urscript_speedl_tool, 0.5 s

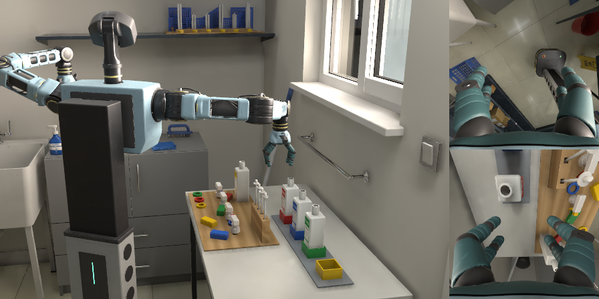R 216 597 1857, 0 100 0, -99 0 -16, 72, tips 19 -44 131, 19 44 131, -19 43 131, -19 -44 131. L -688 404 2080, 0 100 0, 95 0 -31, 112, tips 19 66 131, 19 -66 131, -19 -66 131, -19 66 131. Base. Camera 840, 0 28 96, 100 0 0

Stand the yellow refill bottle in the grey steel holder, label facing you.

speedl(in_tool([-0.227, 0.133, 0.029, 0.00, 0.00, 0.00]), a=5) # right
rq_move(91) # right
set_thumb([0.000, 0.000, 0.000]) # right
set_index([0.000, 0.000, 0.000]) # right
set_middle([0.000, 0.000, 0.000]) # right
set_ring([0.000, 0.000, 0.000]) # right
speedl(in_tool([0.001, 0.000, 0.000, 0.00, 0.00, 0.00]), a=5) # left
rq_move(0) # left
set_thumb([0.000, 0.000, 0.000]) # left
set_index([0.000, 0.000, 0.000]) # left
set_middle([0.000, 0.000, 0.000]) # left
set_ring([0.000, 0.000, 0.000]) # left
set_base([0.000, 0.000, 0.000])
